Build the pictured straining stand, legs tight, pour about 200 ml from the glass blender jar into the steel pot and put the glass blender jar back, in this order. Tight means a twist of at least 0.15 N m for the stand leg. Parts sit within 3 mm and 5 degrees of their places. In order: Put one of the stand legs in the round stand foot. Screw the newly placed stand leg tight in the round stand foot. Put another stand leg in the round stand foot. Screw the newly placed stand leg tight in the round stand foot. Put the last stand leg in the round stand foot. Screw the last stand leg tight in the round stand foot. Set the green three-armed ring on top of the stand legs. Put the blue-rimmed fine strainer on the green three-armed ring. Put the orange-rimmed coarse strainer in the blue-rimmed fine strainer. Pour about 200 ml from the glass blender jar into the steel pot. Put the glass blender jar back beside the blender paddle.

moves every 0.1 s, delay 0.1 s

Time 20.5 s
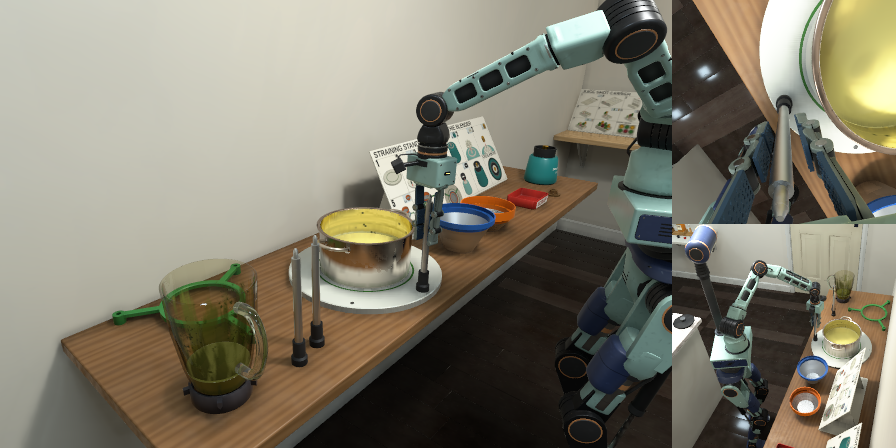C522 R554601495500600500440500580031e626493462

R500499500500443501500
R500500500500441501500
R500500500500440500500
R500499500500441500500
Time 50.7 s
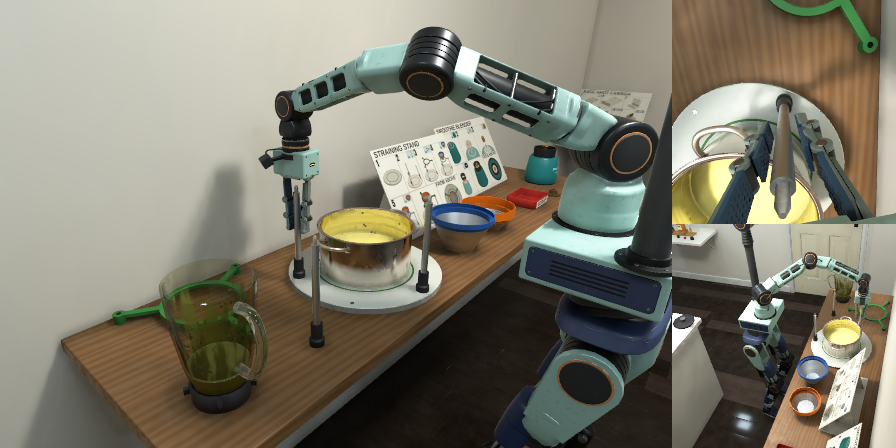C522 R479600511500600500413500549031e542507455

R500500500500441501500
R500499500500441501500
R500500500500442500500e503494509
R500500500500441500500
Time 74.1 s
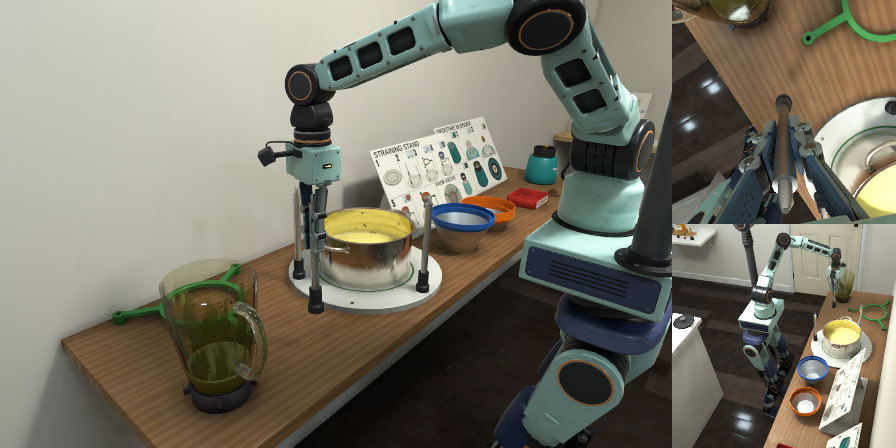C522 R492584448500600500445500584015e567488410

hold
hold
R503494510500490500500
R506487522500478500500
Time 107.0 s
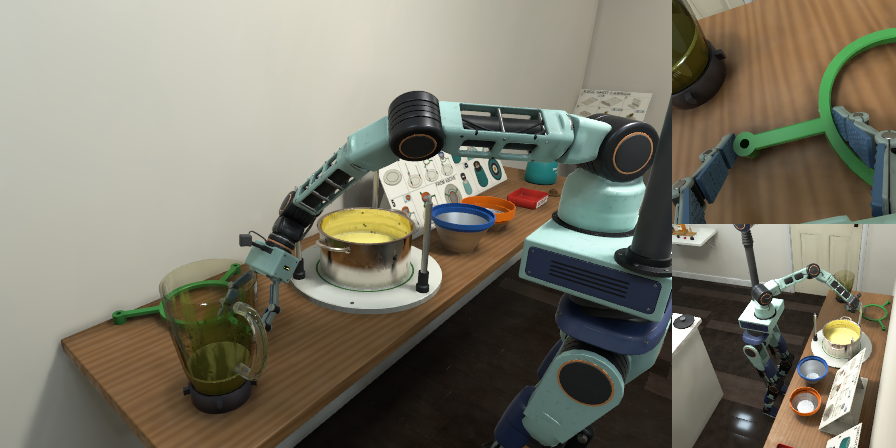C522 R451638457457577452426500567111e536532446

R500486499
R499474501
R500466501
R499464500501499501500e505477493
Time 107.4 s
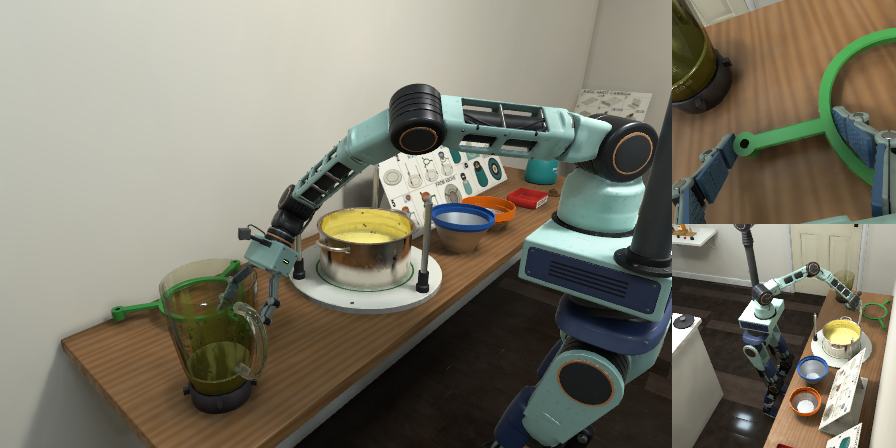C522 R451633457457577452426501567111e536528446

R499468501e505481493
R499476501
R500483500
R500491500
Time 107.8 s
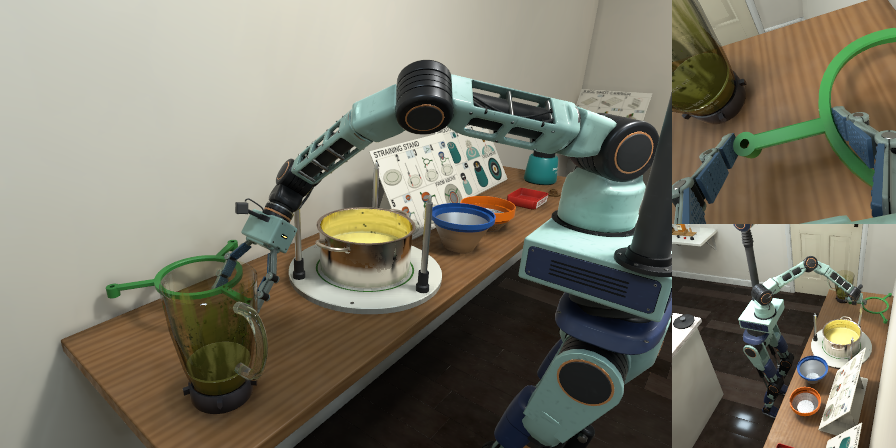C522 R451619457457577452426501567111e538519444

hold
hold
hold
R506488503501500502500
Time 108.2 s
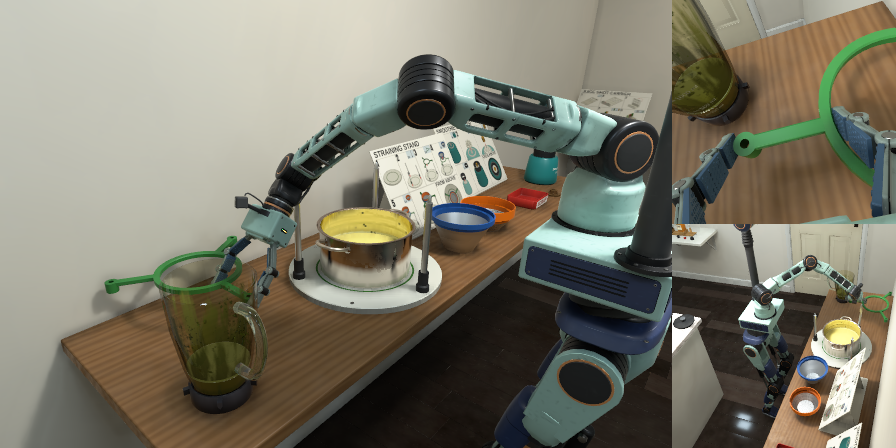C522 R451617457458577452426501567110e539518444

R512476506
R519463509e512469494
R523457511e515466494
R525453512501499500500e517464496
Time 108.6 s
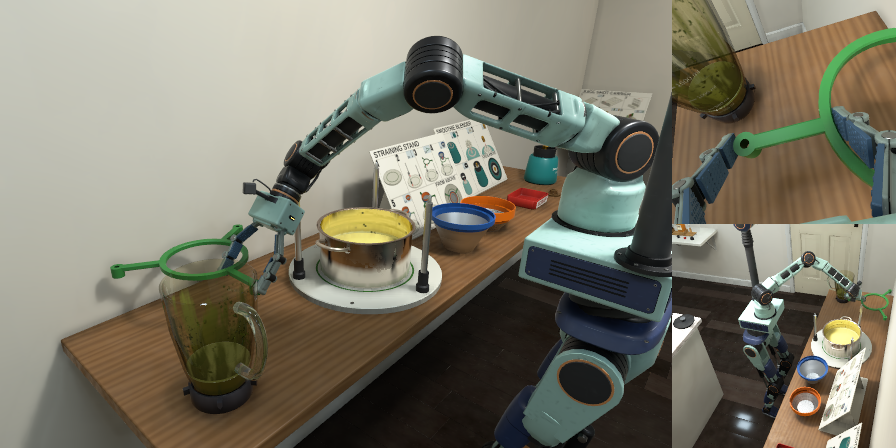C522 R456608459456576452426500567111e542509442

R525451513e519464498
R526452513e521465499
R526452513e522467500
R527453514501500500500
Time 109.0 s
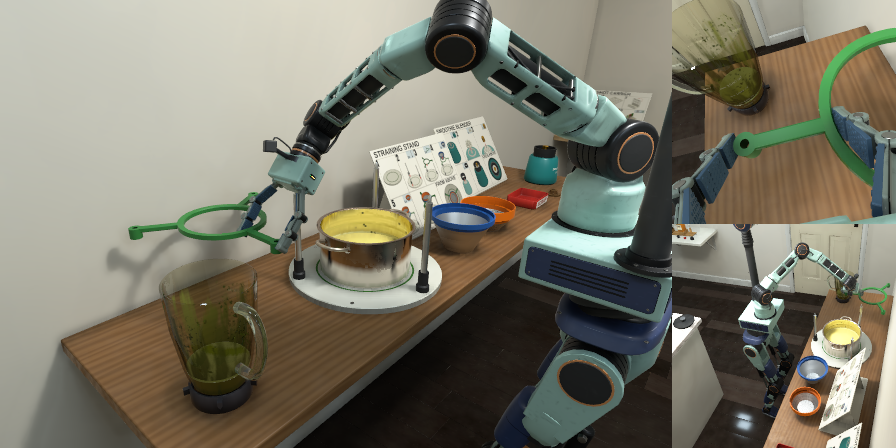C522 R467588464456576452426500567111e550494441

R530456515
R536464518
R542475521e522476506
R547487524501499500500e518481507
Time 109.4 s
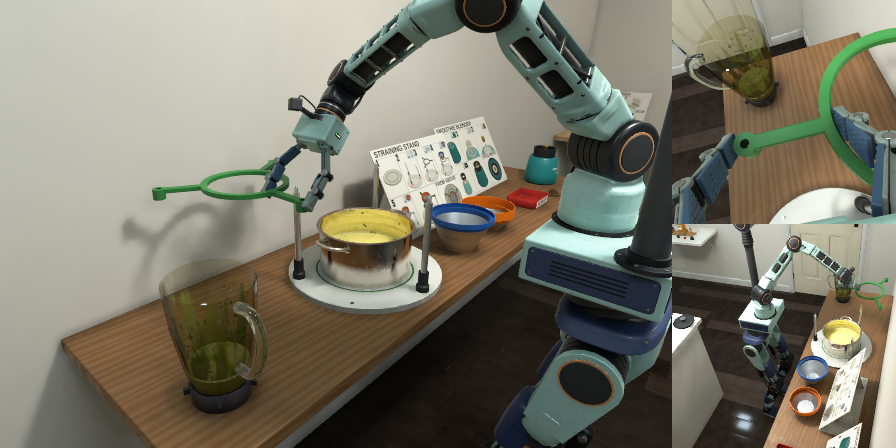C522 R481570470456576453426500568111e561479442

R550495524e517483509
R550498525e516486511
R550499525501500500500
R550500526
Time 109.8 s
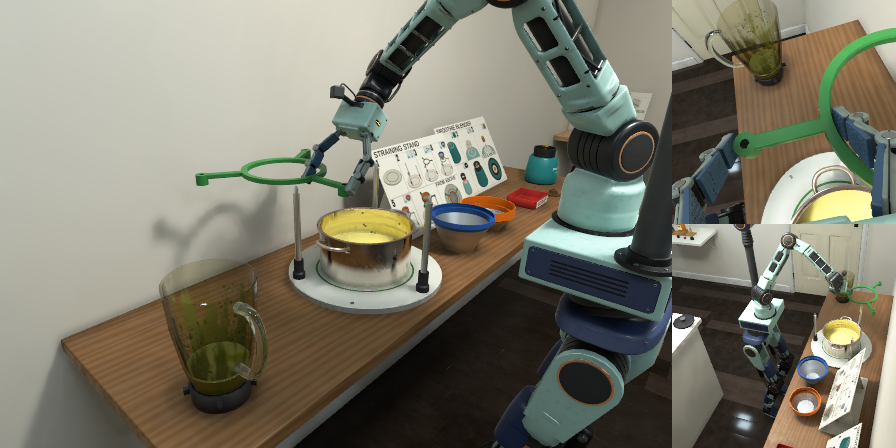C522 R502566480456576452426499567111e569472446

R551500526
R551500526e510492514
R551500525
R550501524
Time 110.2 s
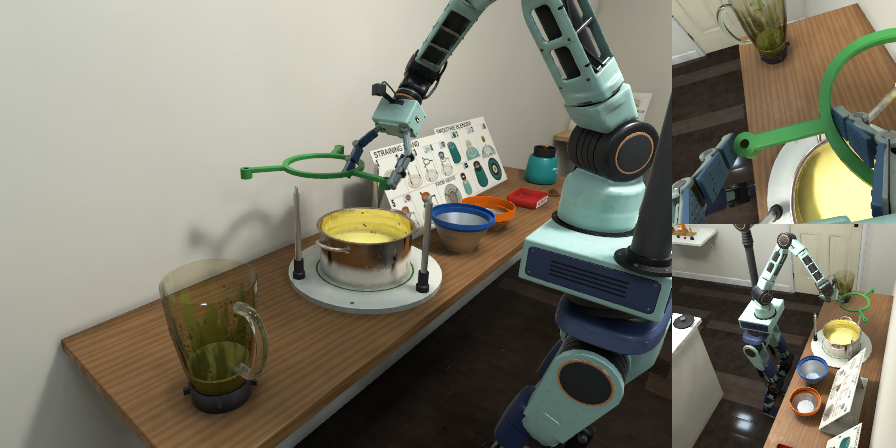C522 R524566490456576452426499567111e576467452

R548501524
R539501520e503499514
R528501514
R514501507
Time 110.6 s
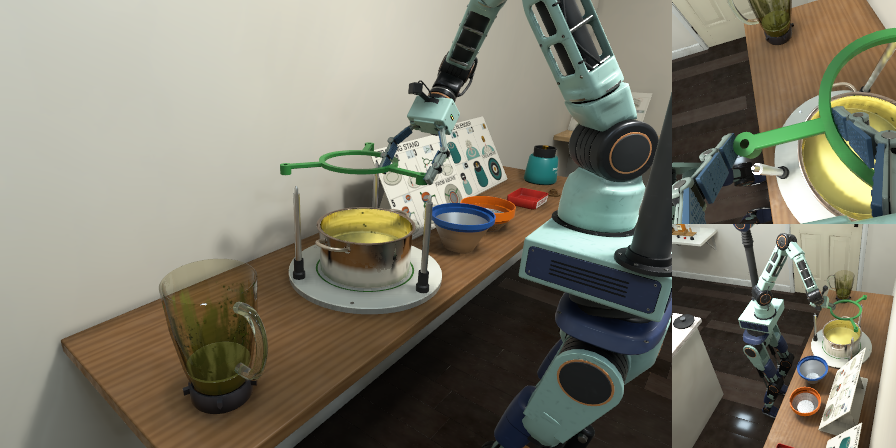C522 R543567499456576452426499567110e579465460

R505500503
hold
hold
R501507499
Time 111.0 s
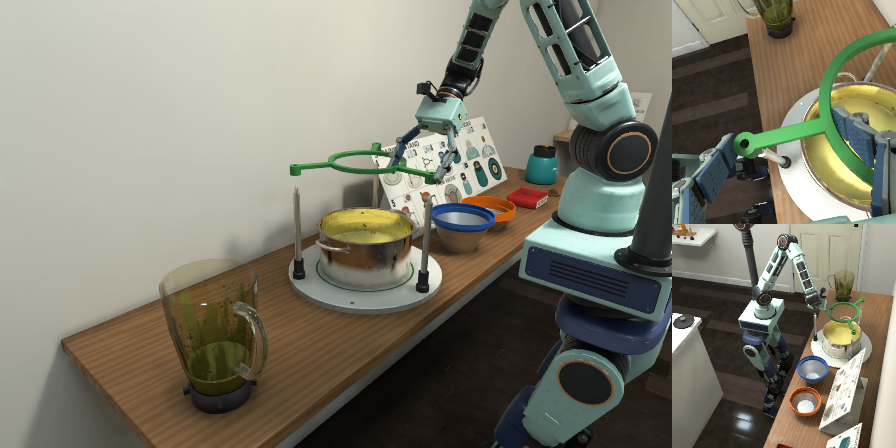C522 R547567501457576452426500567110e579465461

R502514498502501501500
R501516499
R501515499
R500514500
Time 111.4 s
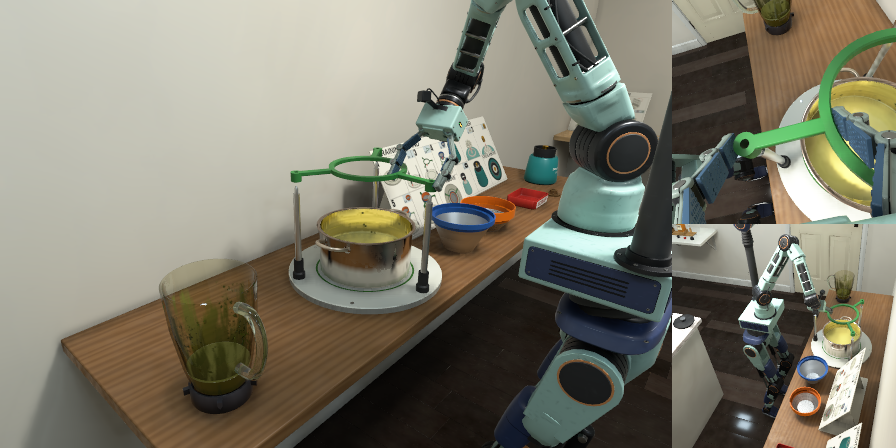C522 R547572500456577453426499568110e577467462

R500511500
R501509500
R501508500
R500505500
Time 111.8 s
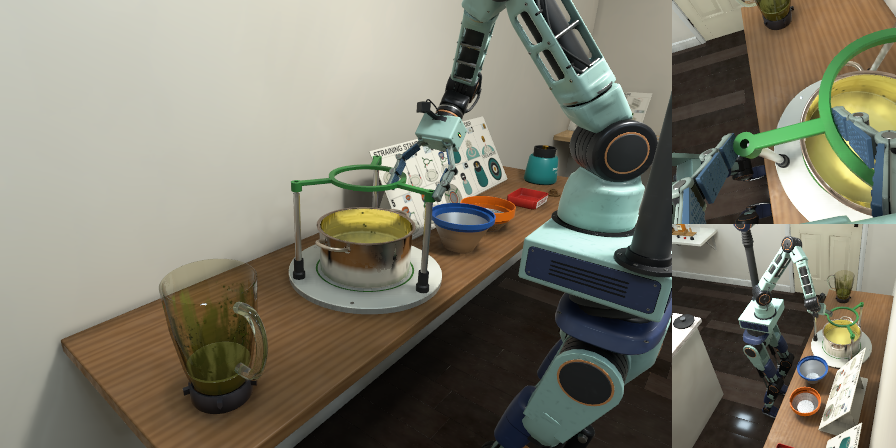C522 R547577500456577453426499567111e573469464

hold
hold
hold
R500501500501500500527
hold
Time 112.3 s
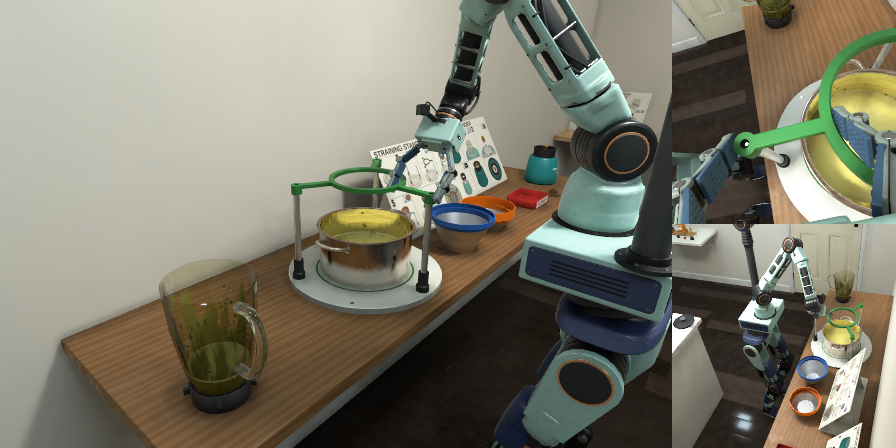C522 R547578500457577453426500567111e572470465

R500500500
hold
hold
hold
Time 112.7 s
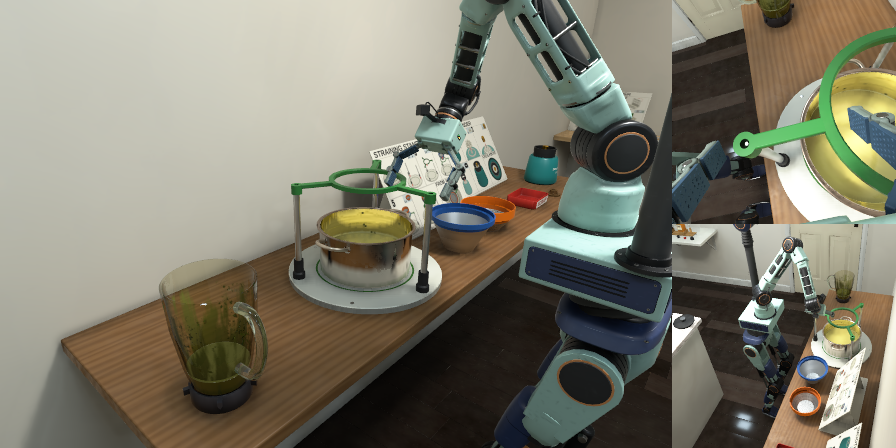C522 R548578500457577453426500567138e573470465

R500499500
R500492500e503498496
R501484501e508494493
R503475502e515489493
R505470505e519487494
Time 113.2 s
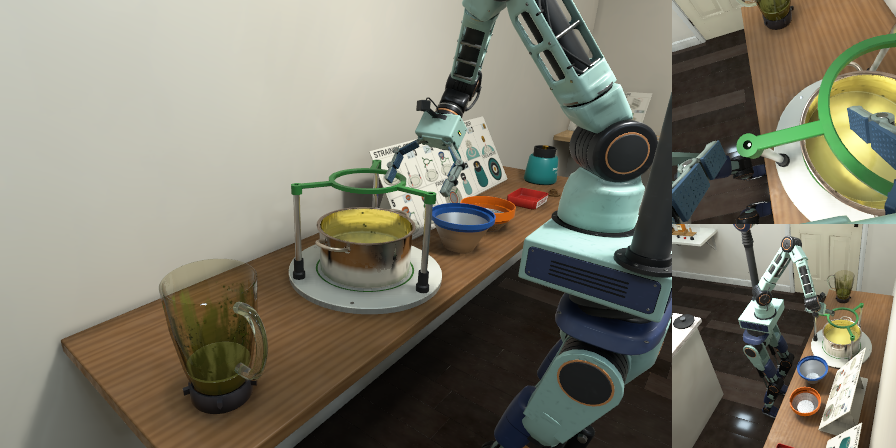C522 R548575500457577453426499567138e574468463

R505474506e516490496
R504481505e511494498
R502490502
hold
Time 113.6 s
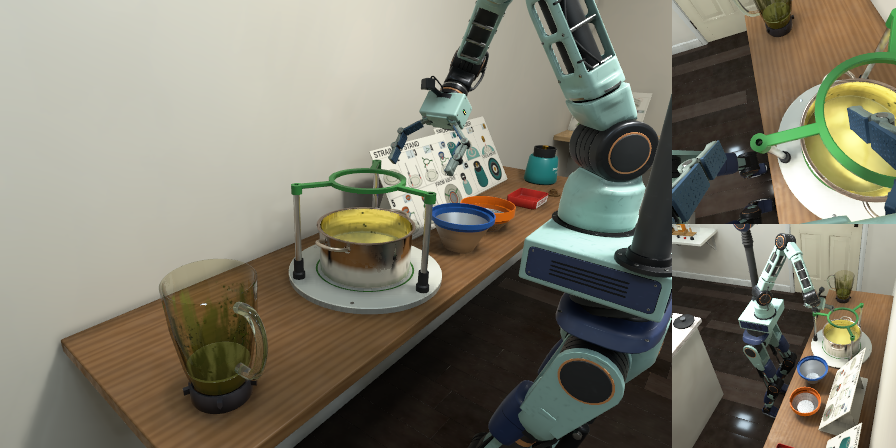C522 R550564502457577453426499568138e582464461

hold
hold
B496500500
B484500500
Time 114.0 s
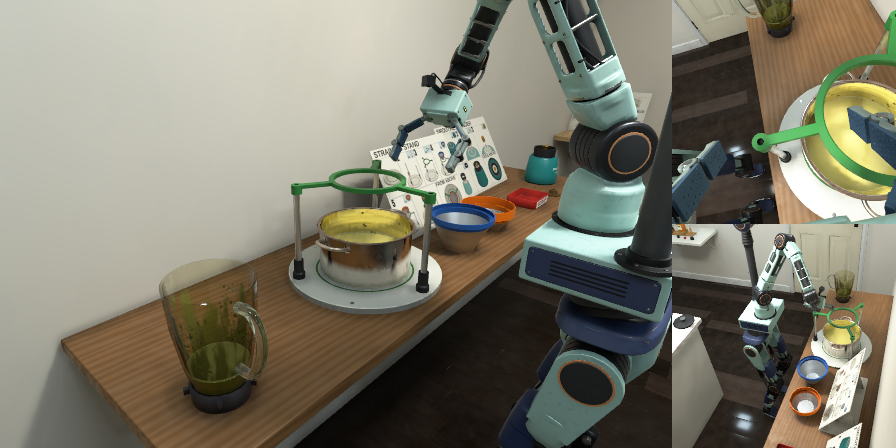C522 R550563502457577453426499567138e582463461

B468500500
B455500500
B449500501
R500500500 B449500501
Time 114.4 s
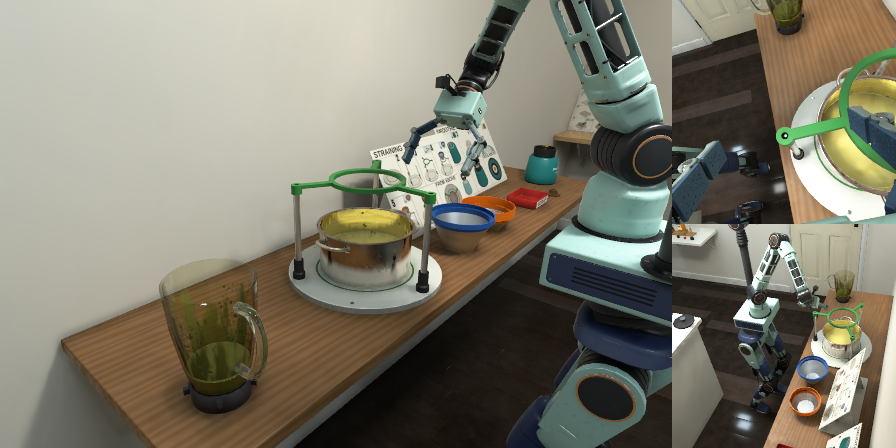C522 R559563494457577453426500567138e591463453

B456500500
B469500500
B486500500
hold
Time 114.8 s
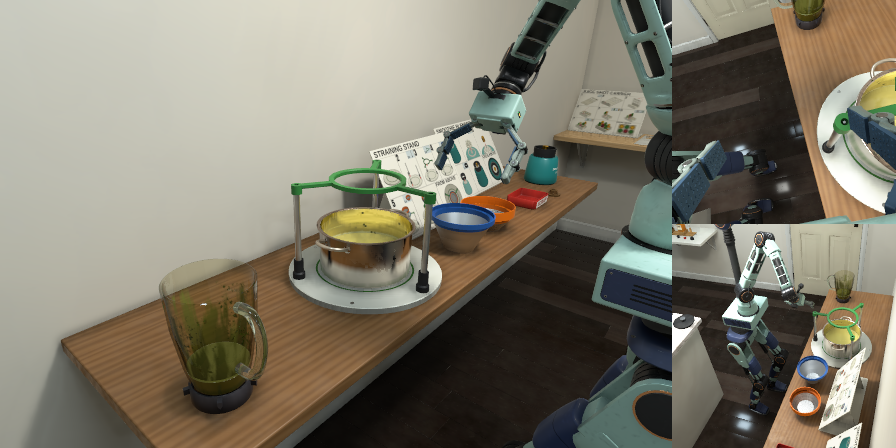C522 R574563481456577453426499567138e605463439

hold
R502507512500507500474 B499500500
R505513523500515501460
R507517531500521501460
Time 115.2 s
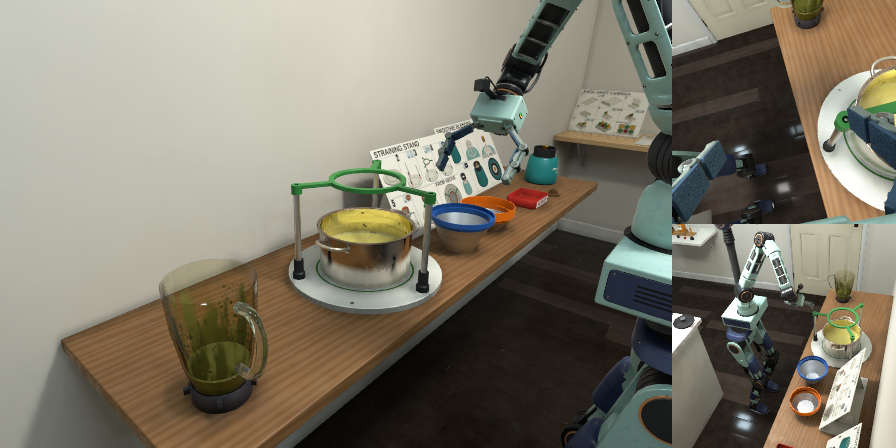C522 R574564483455577455429499570136e605464440

R506520536500524500460
R506521538500525500460e486512518
R507521538500525501460e485513518
R507521538500525500460e488513517
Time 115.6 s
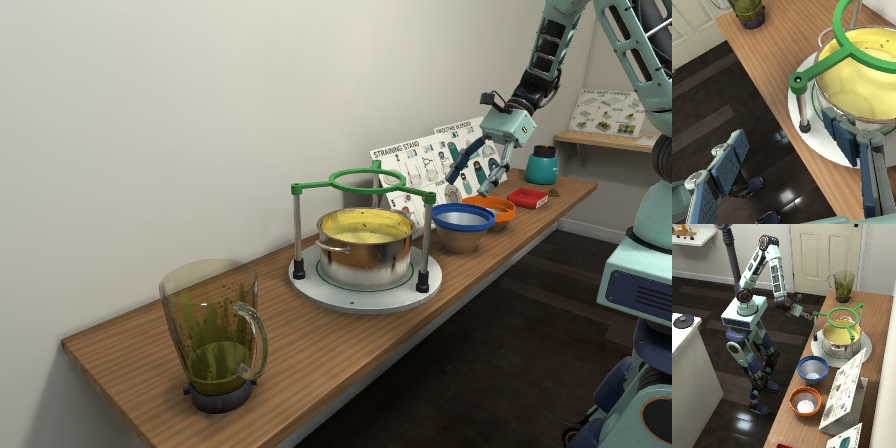C522 R577573497441576472457499590084e600468448

R507521537500525500460e490512515
R507522537501525500460e489513515
R507521537501525500472e489513514
R507521537500525500500e489514512
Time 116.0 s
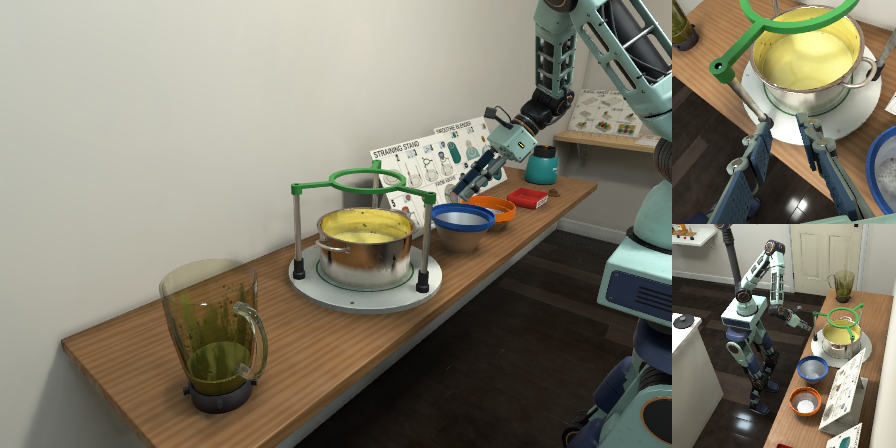C522 R580582514435576496493500600026e595474456

R507521538500526501500e489515511
R507521538501526501500e488515510
R507520536501525500500e488516508
R506517530500521500500e489514505
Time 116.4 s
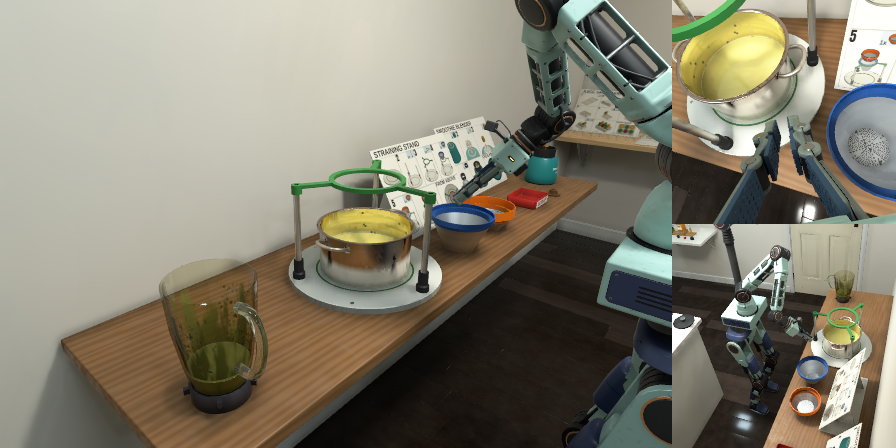C522 R584591530437575520531500595013e590481462

R505513524500516500500e491511503
R503507514501510500500
hold
hold
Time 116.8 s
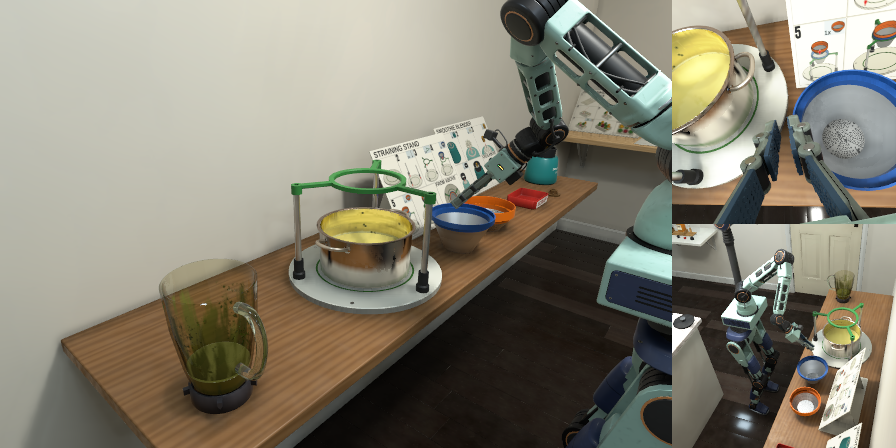C522 R586597541444575535553501585013e587486464

hold
hold
hold
R497510503
R495522506
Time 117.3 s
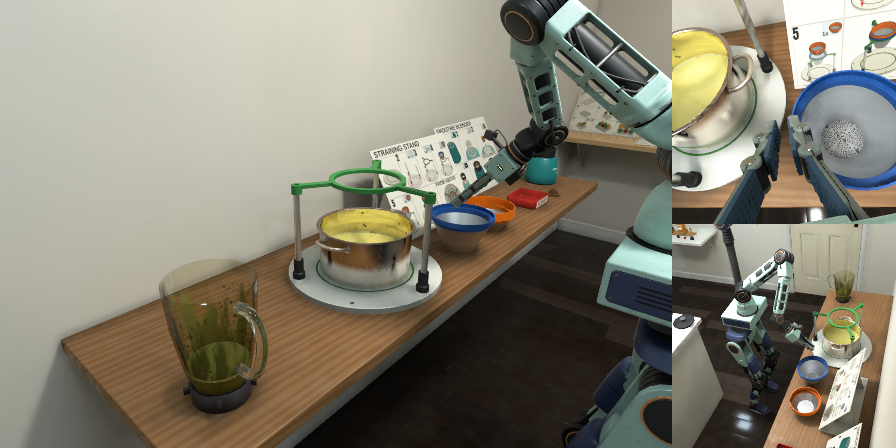C522 R586597541444575535554500584013e587486464

R495531507
R497533504e487529517
R499528501e489525512
R500519500e494516508
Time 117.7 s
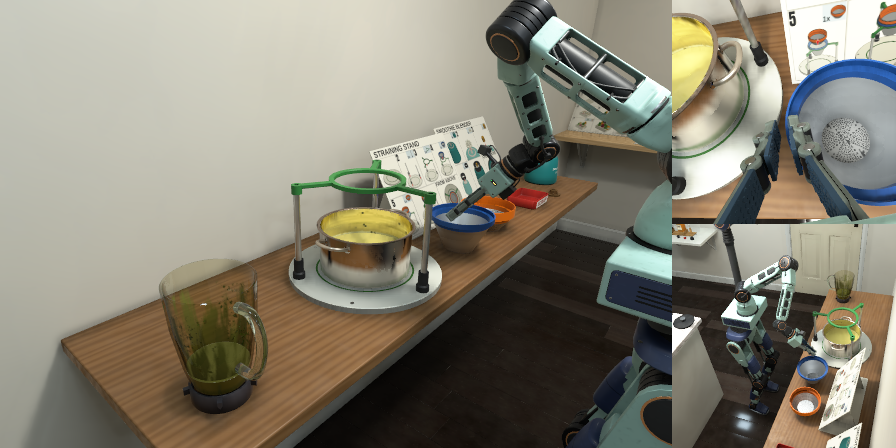C522 R584609543444575535553500585013e582496471

R500509500
hold
hold
R501503500499500499493
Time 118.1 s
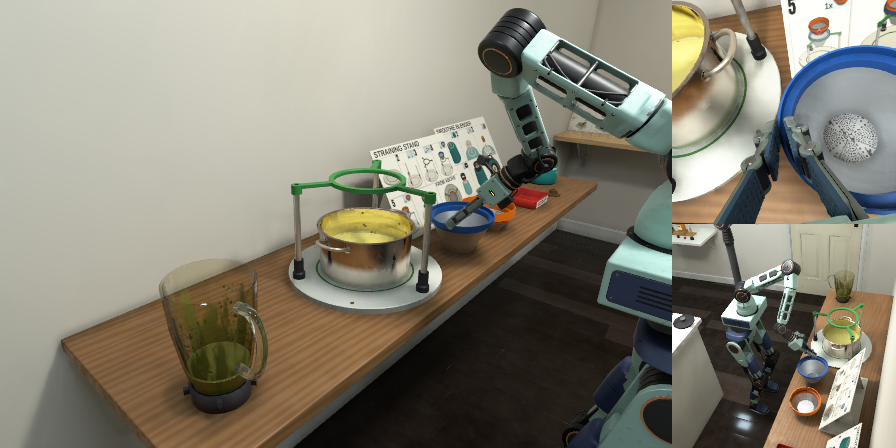C522 R584613543443574536553500585012e581500473

R501503501499500499493
R502503501500500499494
hold
hold
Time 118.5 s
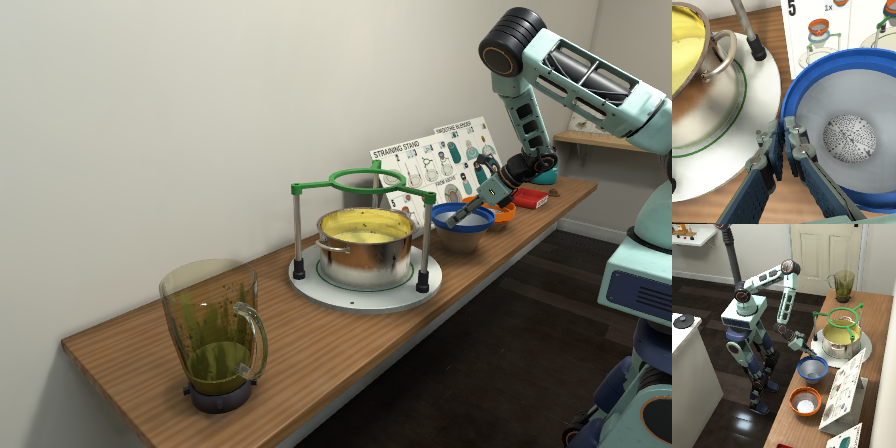C522 R584613543443574536553500585001e581500473

hold
hold
hold
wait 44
R501497500
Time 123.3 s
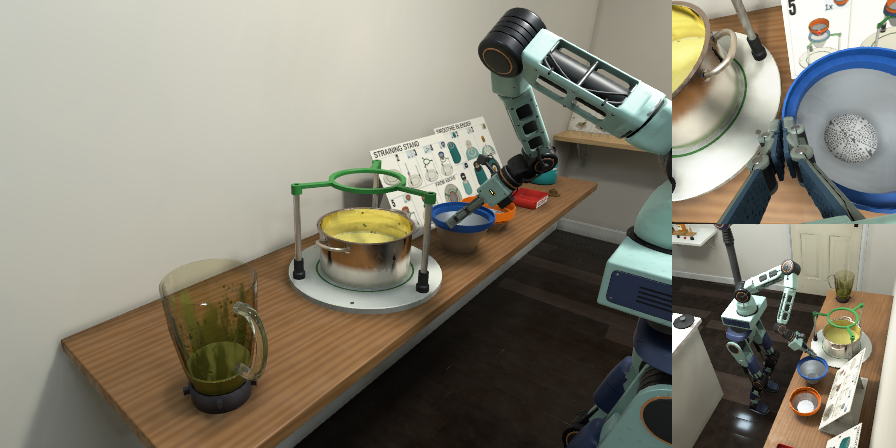C522 R584613543443574536553500585001e581500473

R501488501
R499476500
R500468500e509475484
R500466500e509476482
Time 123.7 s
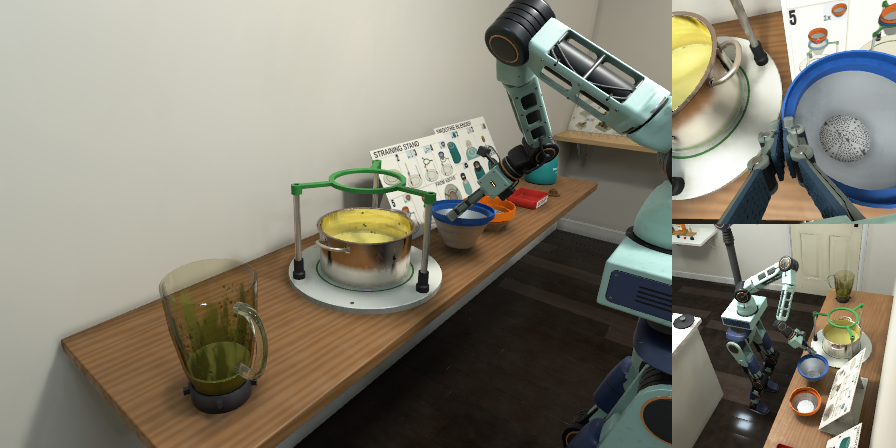C522 R584606543444575535553500585001e583495470

R499468501e510477483
R500474501
R500483500
R500492500
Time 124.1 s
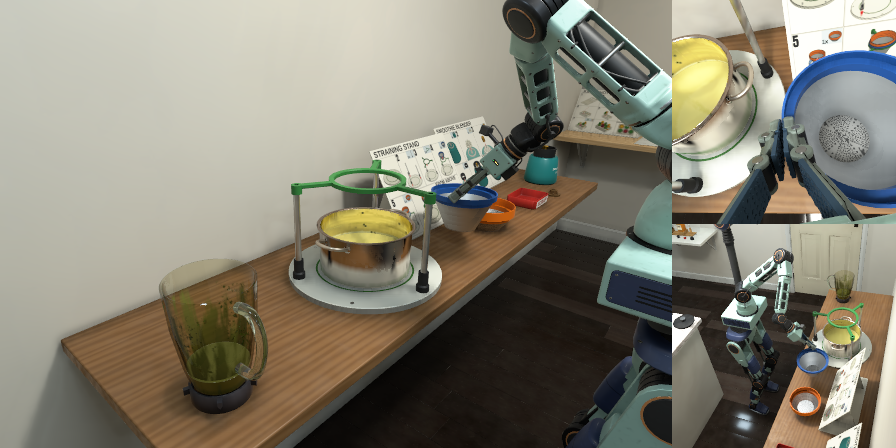C522 R584594543444575535553500585001e587485463

hold
hold
hold
R493489496501499500500
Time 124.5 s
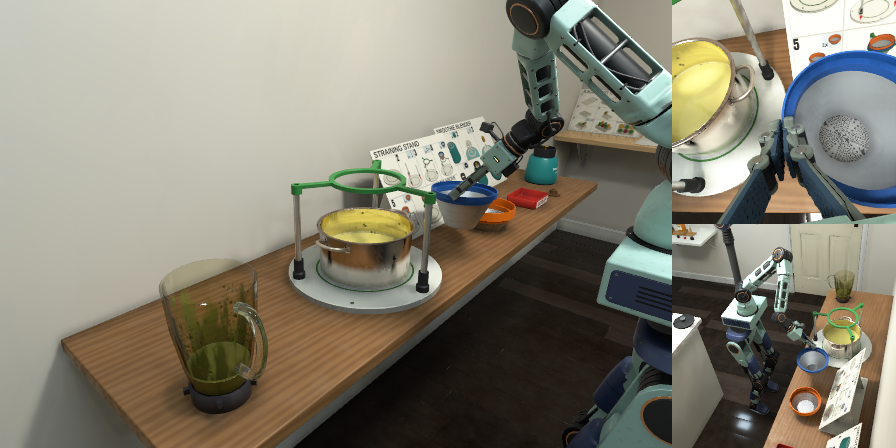C522 R584593543444575535553500585001e588483463

R485477491501498500500
R478466485500497499500e511477467
R474460483500496500500e515475461
R471457482501495500500e521474461
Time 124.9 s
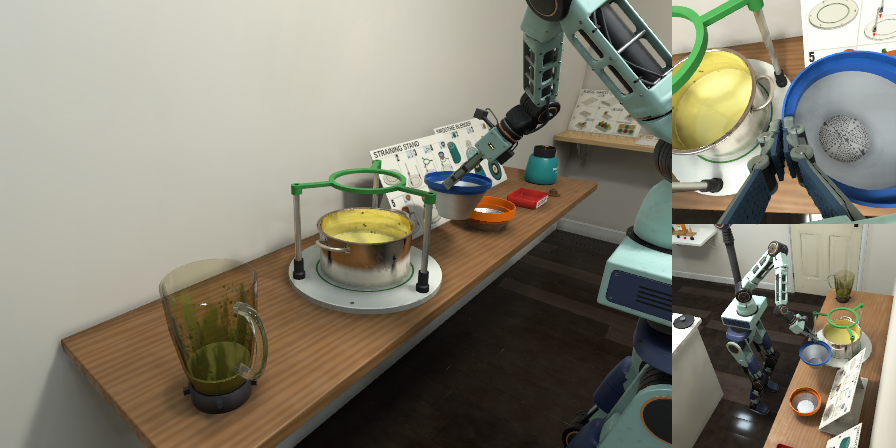C522 R577582539443575533550500586001e591477454

R471457481501495500500e524476463
R471456481501495500500e525479466
R471456481500496501500e523484469
R470456481500496501500e520488472
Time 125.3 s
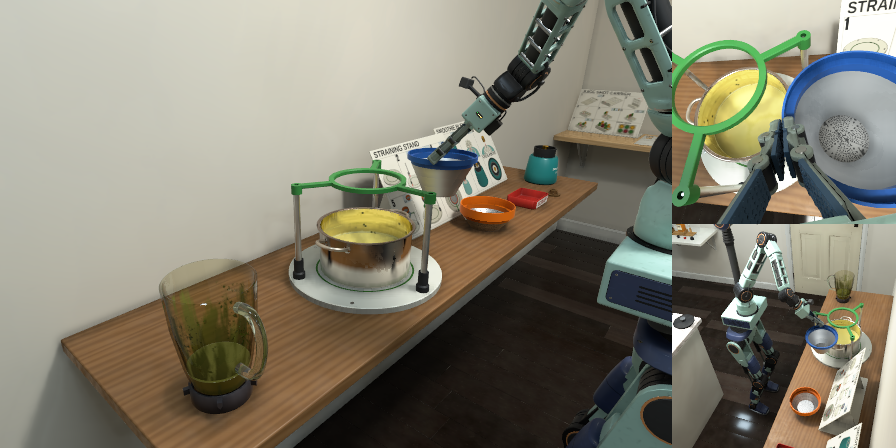C522 R564563531441575529544500590001e601466437

R470457481501495500500e516492474
R470458480501494501500e511496477
R468461478500494501500
R463470476500494501500
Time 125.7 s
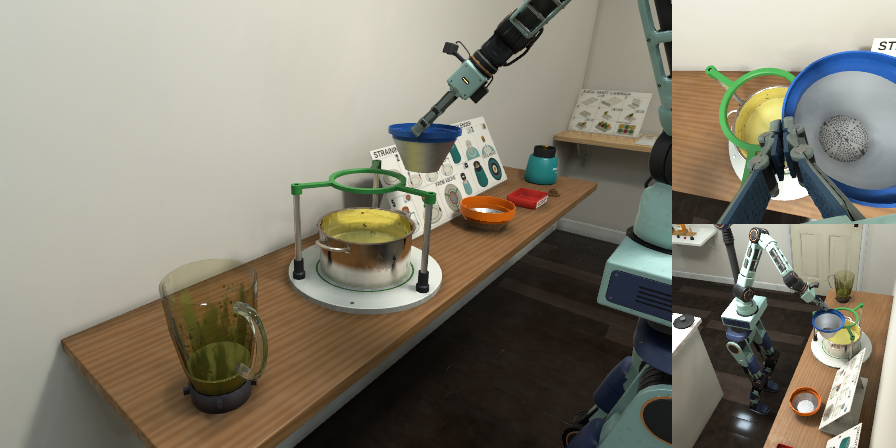C522 R552545523439575525538500593001e608462425

R458481473501493501500
R455495470501493501500
R454504469500493501500e487509490
R457513471500493500500e483511493
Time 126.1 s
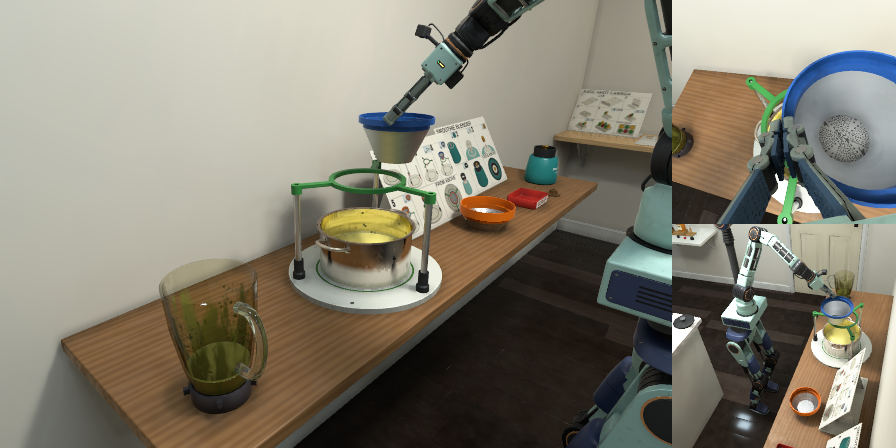C522 R533538511436575519529500596001e607464418

R462522475500494500500e483511496
R476535484500496501500e483511501
R489545493e483511504
R498540499e486510505
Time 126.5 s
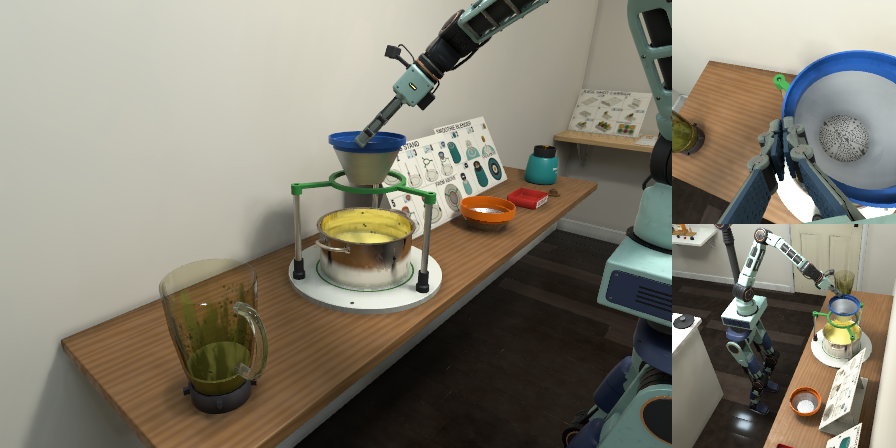C522 R519550502435575514521500598001e598469416

R501530501e489508504
R502515501
R502505501
hold
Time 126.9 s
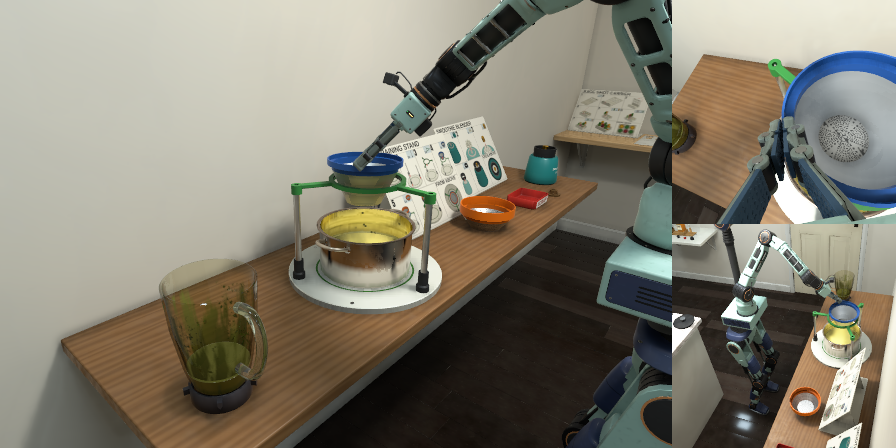C522 R518561502435574514521500598001e594473418

hold
R502506499
R503513499501500500500
R504516500
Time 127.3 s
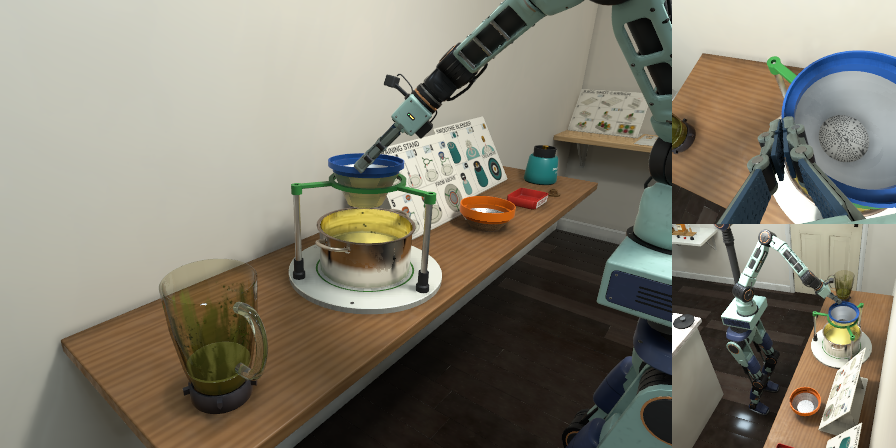C522 R519563502435575514521500598001e593473418

R503515500
R502512500
R501510499
R501508500
